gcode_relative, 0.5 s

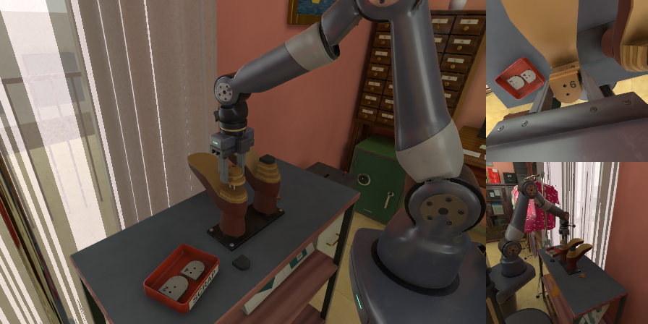R 480 -142 206, 0 -1 -100, -56 -83 0, 49. Camera 351 488 570, 14 -88 -45, -98 -17 3

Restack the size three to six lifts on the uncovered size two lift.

G91 G1 X-0.1 Y0.0 Z-22.8 A0.0 B0.0 C0.0 S39.4
